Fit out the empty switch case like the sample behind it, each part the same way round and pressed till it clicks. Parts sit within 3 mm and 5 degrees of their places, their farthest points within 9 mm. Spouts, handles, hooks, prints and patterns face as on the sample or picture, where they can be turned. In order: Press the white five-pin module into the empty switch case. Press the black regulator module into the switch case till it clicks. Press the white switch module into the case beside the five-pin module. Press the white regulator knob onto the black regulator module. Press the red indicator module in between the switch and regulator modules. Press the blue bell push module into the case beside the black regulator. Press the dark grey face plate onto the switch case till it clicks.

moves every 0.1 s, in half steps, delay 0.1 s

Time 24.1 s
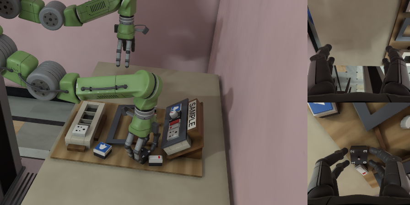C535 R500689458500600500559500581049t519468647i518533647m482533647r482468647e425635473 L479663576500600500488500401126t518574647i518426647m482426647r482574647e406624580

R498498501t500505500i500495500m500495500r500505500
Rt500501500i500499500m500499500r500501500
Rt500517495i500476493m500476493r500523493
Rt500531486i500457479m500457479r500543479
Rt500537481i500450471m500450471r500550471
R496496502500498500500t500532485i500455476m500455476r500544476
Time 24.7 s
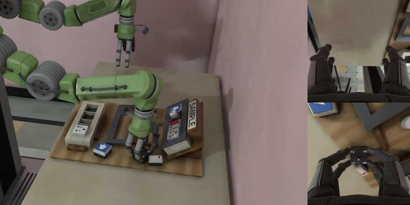C535 R500689458500600500559500581038t519473646i518527646m482527646r482473646e425635473 L479663576500600500488500401126t518574647i518426647m482426647r482574647e406624580

R486482512500486500500t500529487i500458479m500458479r500541479
R472466524499470498500t500527489i500460481m500461481r500538482
R447448545499442498500t500526489i500462482m500462482r500537483
R428440565500418500500t500525490i500463483m500463483r500536484
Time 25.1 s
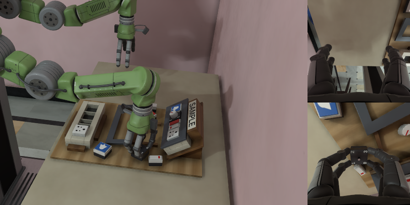C535 R498686461500600500550500586037t519474646i518527646m482527646r482474646e422635475 L480663576500600500488500401126t518574647i518426647m482426647r482574647e406624580

R414454577499402503500
R412476580499396503500i500463484r500535484
R410492581499392503500m500463484
R410498581501394502500
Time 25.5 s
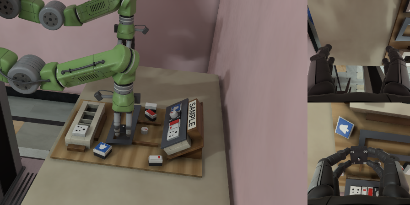C535 R481677475501600499488501599038t519474646i518528646m482527646r482474646e407635481 L479663576500600500488500401126t518574647i518426647m482426647r482574647e406624580

R410500581502394504500
R410502581502394504500
R411504579499396503500
R417506573501404502500e435504502
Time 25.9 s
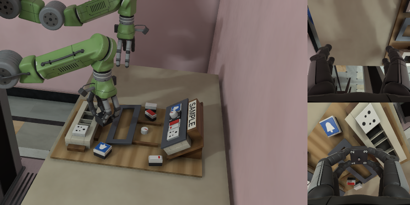C535 R463677491501600500423501564038t519474646i518528646m482527646r482474646e388634485 L479663576500600500488500401126t518574647i518426647m482426647r482574647e406624580

R437508555501426502500t500524491i500464484m500464484r500534485e453508498
R458512537501452502500e471506498
R480508518501476502500e487500498
Re497500499
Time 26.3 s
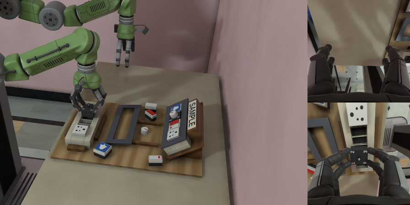C535 R450678503501600499401501516038t519474646i518527646m482527646r482474646e377634485 L479663576500600500488500401126t518574647i518426647m482426647r482574647e407625580

hold
hold
hold
hold
hold
